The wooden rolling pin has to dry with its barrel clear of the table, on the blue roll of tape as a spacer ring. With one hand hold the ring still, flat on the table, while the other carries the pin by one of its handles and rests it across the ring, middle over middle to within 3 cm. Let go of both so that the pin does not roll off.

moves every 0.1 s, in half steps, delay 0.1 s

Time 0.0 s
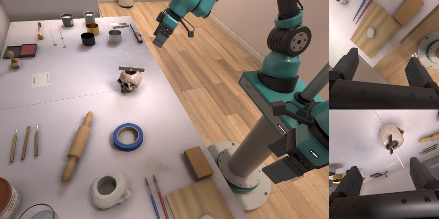C548 R502600436452586486501484401094 L574598301458591496557530577094

hold
R487500499498504501500 L492502501503496501500
R464500495496512502500 L477506503506488500500
R439498493494522500500 L462510503511480500500
R418494490492530501500 L450512503515474500500
R413490488490532502500 L445516507518470501500
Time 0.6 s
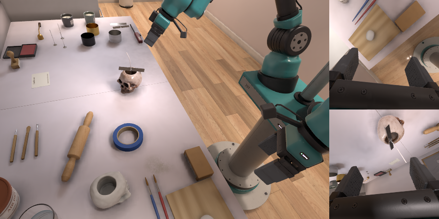C548 R492600435450586488489480403094 L568599301458591497548525584094

R414488485490532502500 L444518510518468501500
R421484481488532503500 L444518510515470500500
R426482478486532503500 L444518510515470500500
R431480474486532502500 L443520515518468501500
R436480470485532500500 L444520516518468501500
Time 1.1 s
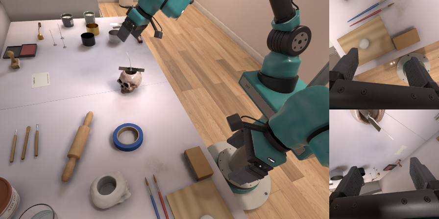C548 R470596430446584494461469413094 L552604304459591499520510597094

R441482468483530501500 L445520518517470499500
R444482463481530501500 L444522521517470499500
R449484460480528499500 L446524522515470500500
R453488454481528497493 L445524525515468500492
R459494452481526495500 L448524526516468498500
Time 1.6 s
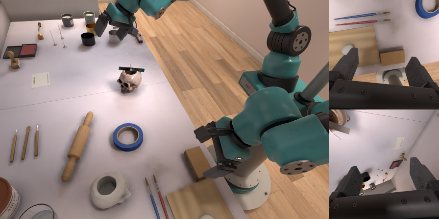C548 R455591420445584495439456434094 L537611310459591502490494599094

R462500449478524494487 L449524528516470498486
R466506443478524494500 L449526529515470500500
R469514439477524492493 L450528531515468500491
R473526433477524490500 L451528533516468498500
R478536431478522488493 L452528535516470498491
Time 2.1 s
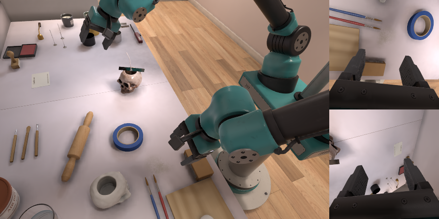C548 R445593404450586489423450461073 L523618318460592503461480590069

R481548428477520486500 L452530537514468498500
R485558426479518485492 L455530538514468498492
R491568426480516482500 L454530540514468498500
R497574430481514484493 L456532542514468498491
R499578435482514483500 L458534545514468498500
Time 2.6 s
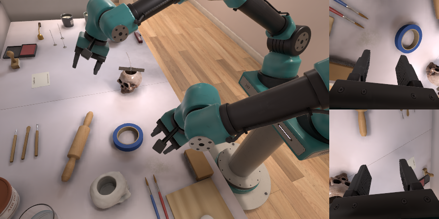C548 R441608384460589479411457486054 L510626329461592505435469570049

R504580440485512485500 L459534543516470498500
R507580448488510486500 L462532544514470498500
R510574455489508485500 L467530541513472499500
R509562464491506489500 L473526535510476498500
R508548473493504492500 L481518527508482499500
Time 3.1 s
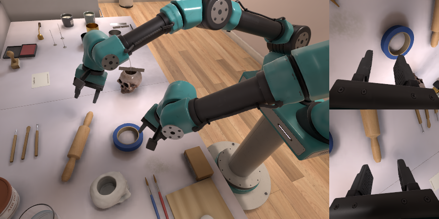C548 R442629370471591472405469500051 L500636341462592506418463545044

R505528485496502495500 L488510518506490500500
R501514493 L494506507
hold
R500500500
hold
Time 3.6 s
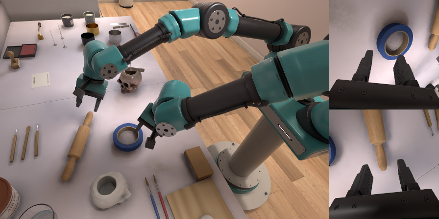C548 R443635367473591470404472502051 L498637344462592507415463538044

R497518499 L500516500502500504500
R494544496 L499544503504500509500
R493560492 L493558503504500509500
R493556492 L483552505503500507500
R496542495 L483538505
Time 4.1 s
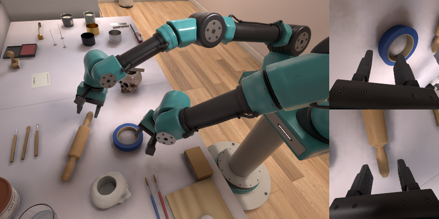C548 R442644366473591470404472502051 L497647344457590509418457537044

R497528497 L488526503
R497516499 L492516501
hold
hold
R500502500500500500485 L500500500500500500496
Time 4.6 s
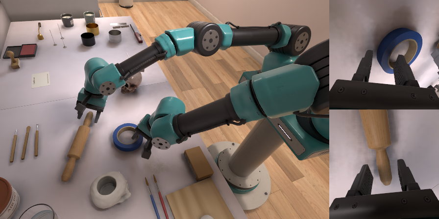C548 R441650365473591470404472502051 L494652345456589509418456537044

R497510497 L496508500
R495518493499500498485 L491516499498500501493
R496518495 L491516499
R497510497
hold
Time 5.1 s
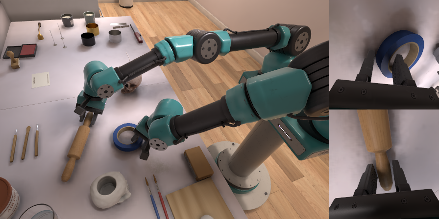C548 R440653364474592470404473502033 L493654345456589509418456537037

L500500500
hold
L500500500500500500495
hold
hold
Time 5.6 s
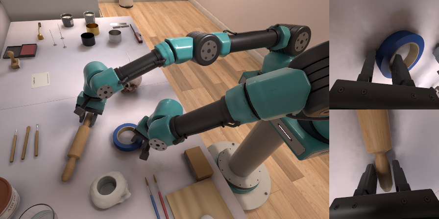C548 R440653364473591470404473502033 L493654345456589509418456537032

hold
R500500500500500500486 L500500500500500500490
hold
hold
L500502500500500500497
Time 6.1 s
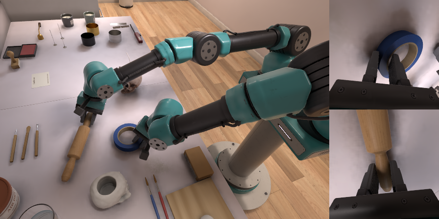C548 R440653364473591470404473502025 L493654345456589509418456537023

R505500502 L500504500498500496500
R516500508502502499492 L498506501495500489500
R528500516506506493500 L498506501495500489496
R539500521510510487500 L501506502497500493508
R545500525514514481500
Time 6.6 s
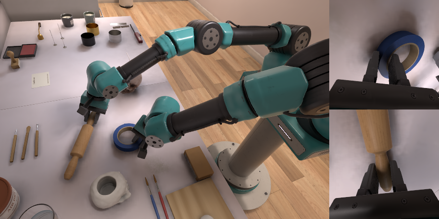C548 R444653366475593473403476506026 L492654345461592506416462538022

R545502525518516480500
R545502525518518480500
R545502525517518478500
R542502524515516479500
R539502521514514481500
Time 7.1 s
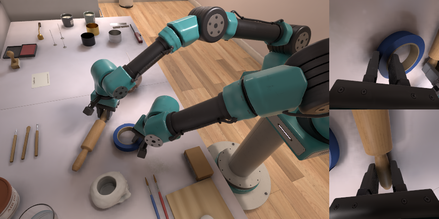C548 R456653373490599490402492520025 L492654345461592506416462538022

R533502517512512487500
R524502512509508490500
R515502509505504491510
R506502504503502497509
R501502502502500499500
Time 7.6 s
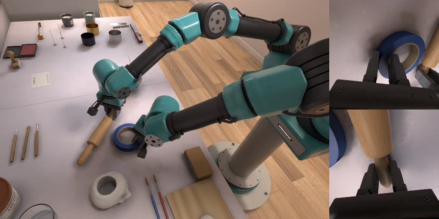C548 R463653376499600498404500528030 L492654345461592506416462538022

hold
hold
hold
R496506491 L501508502502500499505
R494510479500500500503
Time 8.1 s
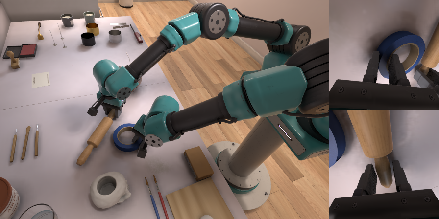C548 R463654376499600498404500528034 L492654345461592506416462538022

R494512474
R493510477500500500494 L501506502499500498500
R493510483
R495508489
R499504492
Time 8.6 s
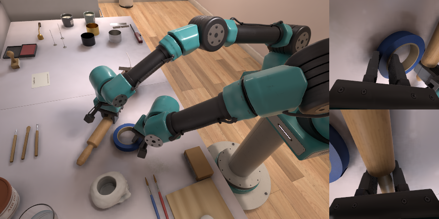C548 R461656371500600498404500528030 L492654345461592506416462538022

R499502492
hold
hold
R500500500500500500490
R500500500500500500490
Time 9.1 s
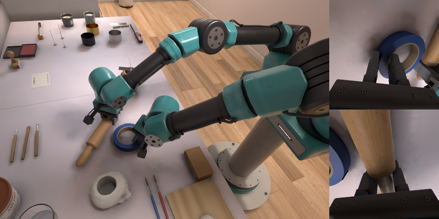C548 R461657370500600498404500528030 L492654345461592506416462538022

R500500500500500500490
R499500498500500500490
R499500498500500500490
R500500500500500500490
hold
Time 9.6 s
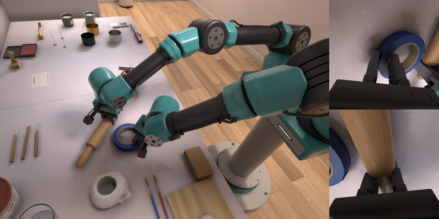C548 R461657370500600498404500528025 L492654345461592506416462538022

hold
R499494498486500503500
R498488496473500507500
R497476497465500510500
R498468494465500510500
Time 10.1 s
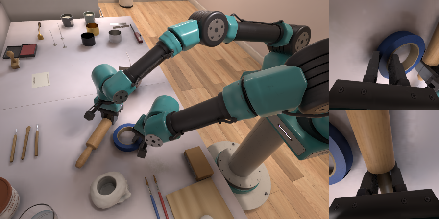C548 R461655369496599486404500528025 L492654345461592506416462538022

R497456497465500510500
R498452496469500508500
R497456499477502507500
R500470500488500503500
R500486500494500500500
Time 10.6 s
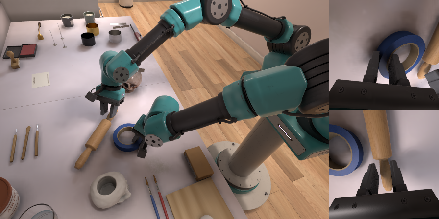C548 R460645368488591461404500529026 L492654345461592506416462538022

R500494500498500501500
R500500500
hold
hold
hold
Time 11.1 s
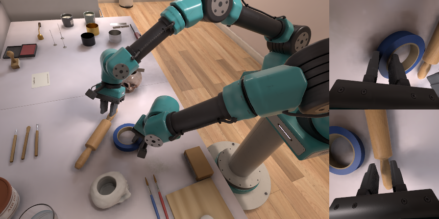C548 R460644368488591460404500528025 L492654345461592506416462538022

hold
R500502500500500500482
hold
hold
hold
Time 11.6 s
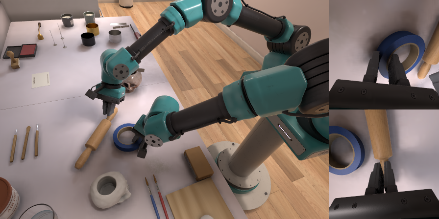C548 R460644368488591460404500528001 L492654345461592506416462538022

R500504500513500495540
R501508502527500491540
R501510502533498491540
R501510502536498492534
R500514500536500492500
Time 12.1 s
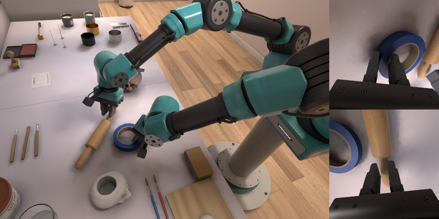C548 R460645368494597478404500528023 L492654345461592506416462538022

R501516502533500491500
R501520502521500494500
R500524500510500498500
R500526500
R500526500500500500493
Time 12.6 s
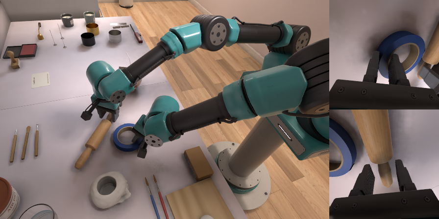C548 R461651369500600498404500528044 L492654345461592506416462538022

R500526500
R498524496500500500487
R498518494
R499512492
R497504493
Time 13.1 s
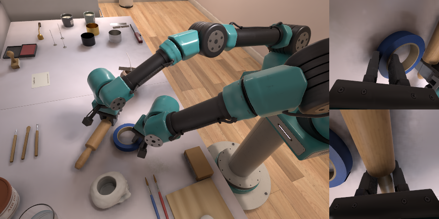C548 R460657368500600499404500528030 L492654345461592506416462538022

R499502492
hold
hold
R500500500500500500470
hold
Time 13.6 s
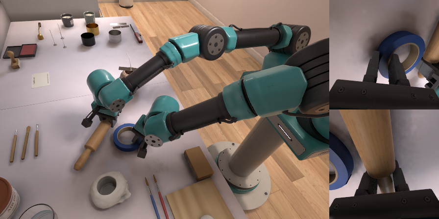C548 R460657367500600498404500528030 L492654345461592506416462538022

hold
hold
hold
hold
R498494496486500503500
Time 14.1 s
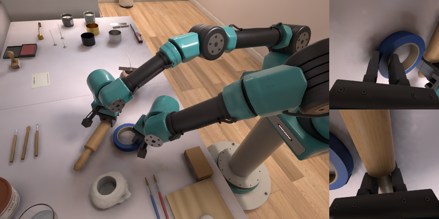C548 R460657367500600498404500528025 L492654345461592506416462538022

R498488494473500507500
R498476494465500510500
R498466494463500511500
R497458497465500510500
R497452499469500508500
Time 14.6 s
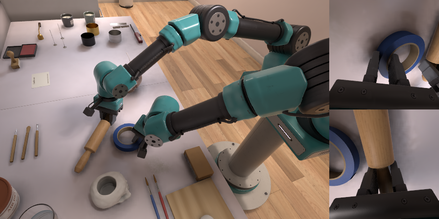C548 R460652365493596474404500527025 L492654345461592506416462538022

R497456499476500505500
R497466499486500503500
R497480499
R499488498496502502500
hold
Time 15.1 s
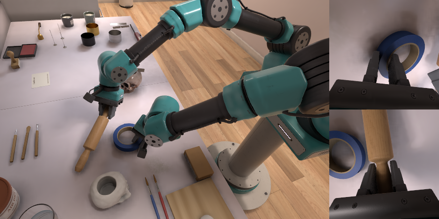C548 R459644365489591461404500527025 L492654345461592506416462538022

hold
R498484501
R498468501
R498450496
R498438490
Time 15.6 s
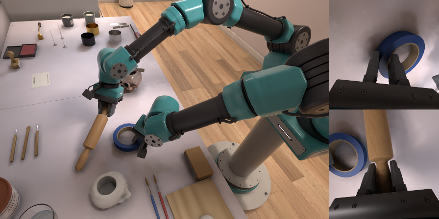C548 R459640365489591460404500528025 L492654345461592506416462538022

R497430486
R494432485
R494436485
R495446483
R496462484
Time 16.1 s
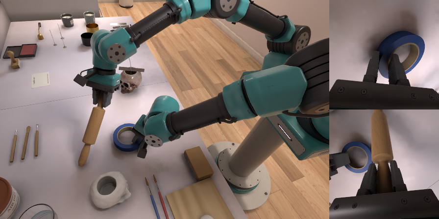C548 R458622361489591461404500528025 L492654345461592506416462538022

R496474491
R498486494
hold
hold
hold
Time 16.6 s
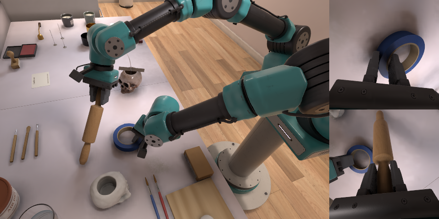C548 R458618359489591460404500528025 L492654345461592506416462538022

R500482494
R499466487
R506448478
R513440473
R525434470500504500500
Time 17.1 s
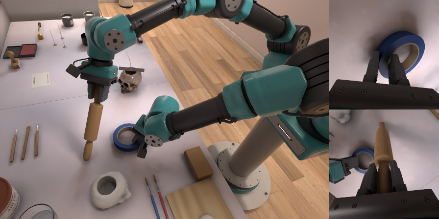C548 R459610355488591460404500528025 L492654345461592506416462538022

R533440469500508500500
R544444465498508501500
R550456464500508500500
R549470467499506498500
R545482468498506494500
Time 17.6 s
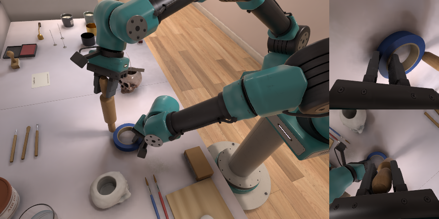C548 R469596347484591462406497534027 L492654345462592506415462538022

R533494476
R525500481497502493500
R510500492
hold
hold
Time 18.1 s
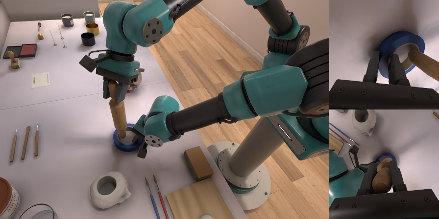C548 R475595341485591461407500536025 L492654345462592506415462538022

hold
R498486496
R496476491498500501500
R489474474490502506500
R485482459482502509500
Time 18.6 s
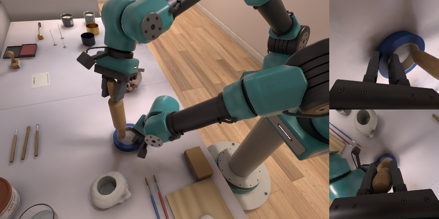C548 R475592340485590459407501536025 L492654345462592506415462538022

R485494452478500509500
R484508455477500507500
R484516461480500508500
R487518469483500507500
R492520480487500505500
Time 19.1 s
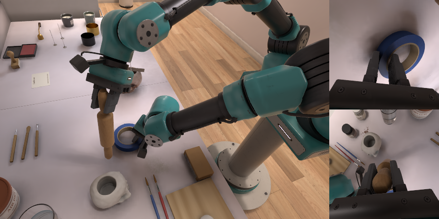C548 R470593328477579443407500537025 L492654345462592506416462538022

R495514489489500505500
R498506494
hold
hold
hold
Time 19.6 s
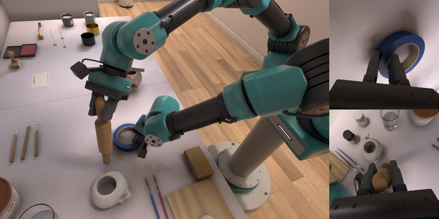C548 R469597325476575438407500537025 L492654345462592506416462538022

R496502491
R492508481
R494512479498502501500
R494510485
R496510491
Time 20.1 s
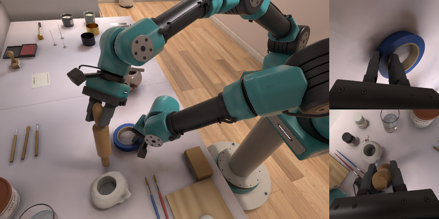C548 R468599322475574438407500537025 L492654345461592506416462538022

R497508497
R501504508
R508504519
R513506531502500499500
R517510541
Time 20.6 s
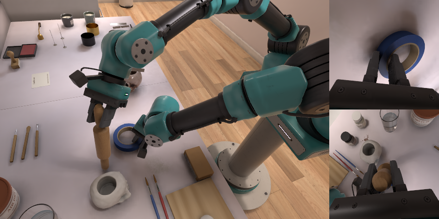C548 R468600324475574438407500538025 L492654345461592506416462538022

R522518554
R526524563502500499500
R525532567504500498500
R527536565506500498500
R526542563506500498500
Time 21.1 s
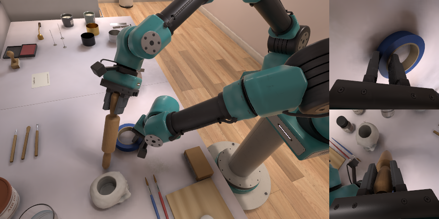C548 R475605340475575439407500538025 L492654345461592506416462538022

R522542560506500498500
R522548558505500496500
R521550556506500498500
R522554554507500497500
R520556548507500497500
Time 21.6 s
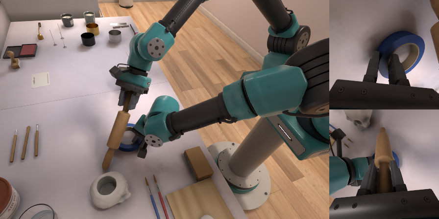C548 R481619356476579443407500538025 L492654345461592506416462538022

R518558544507500497500
R517564543509500496500
R516562539511500495500
R514558533513500495500
R511550526513500495500
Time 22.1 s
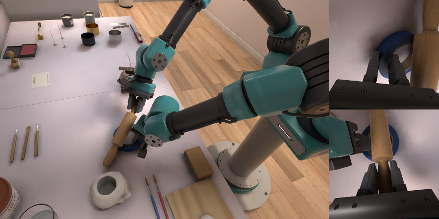C548 R486635367479584450408500538025 L492654345461592506416462538022

R508542519511500495500
R505532513509500496500
R504524509507500497500
R503518507507500497500
R502514504
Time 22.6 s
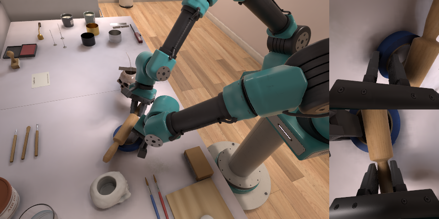C548 R488645371482589457408500538025 L492654345461592506416462538022

R502510504504500498500
R501508502
R501508502
R501506502502498499500
R501508502504500498500
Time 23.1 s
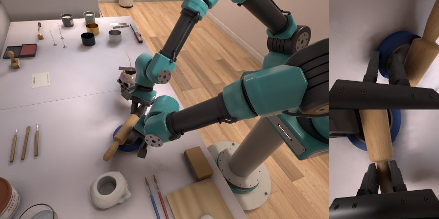C548 R488647372483590459407500538025 L492654345461592506416462538022

R501510502
hold
hold
hold
R500502500
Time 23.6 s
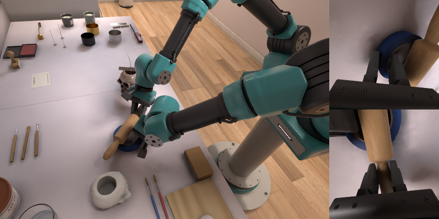C548 R488648372484590460407500538025 L492654345461592506416462538022

R500498500
R500494500
R500494500
hold
hold
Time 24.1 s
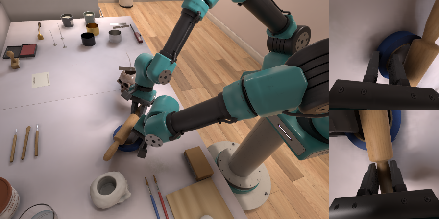C548 R488647372484591461408500538025 L492654345461592506416462538022

R499500498500500500511
hold
hold
hold
R501496502500500500508
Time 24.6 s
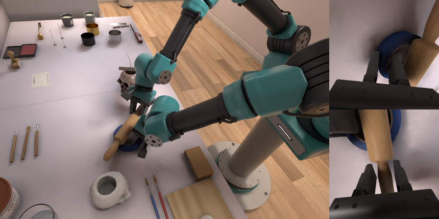C548 R488647372484591461408500538036 L492654345461592506416462538022

R502490504
R505476511500500500508 L501508502500500500510
R508454520 L501508502500500500507
R511432528500500500512 L501506502501500497510
R514416535 L501498502
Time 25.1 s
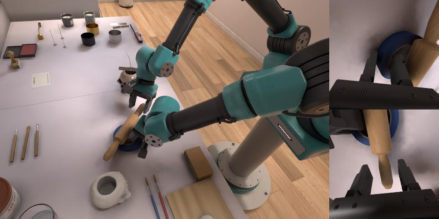C548 R489639375484591461408500538056 L492654345461592506416462538029

R514410540500500500515 L506484500
R516412539 L516462498
R512430530500498500507 L524440496500500500518
R508452520 L533420495
R505472513 L539408495500500500522
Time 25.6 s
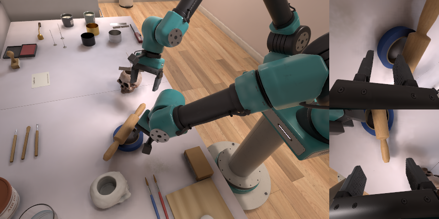C548 R493618384484590461407499537080 L496645344462592506415463538045

L541404494
L534418495500500500517
L526438496
L514466498
L506486500
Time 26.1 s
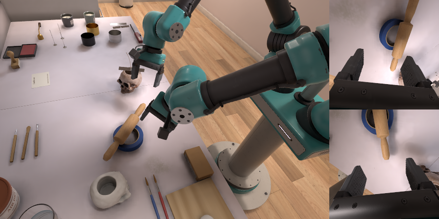C548 R494615385484590461407500537080 L505623343462592506415462538075

hold
hold
hold
hold
hold
